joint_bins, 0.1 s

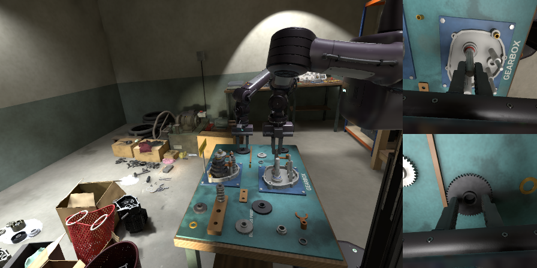R joints 95 40 -120 86 -63 5 47, 518 -247 33, 0 0 -100, 100 1 0, 36. L joints 104 9 -109 110 -69 7 100, 363 -19 120, 0 0 -100, -100 0 0, 13. Torso joints 761. Base. Camera 439 776 508, 27 -90 -35, -96 -25 -10

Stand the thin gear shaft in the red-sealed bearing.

127 128 128 128 129 128 128 83 127 127 127 127 129 126 128 16 128 128 128 128
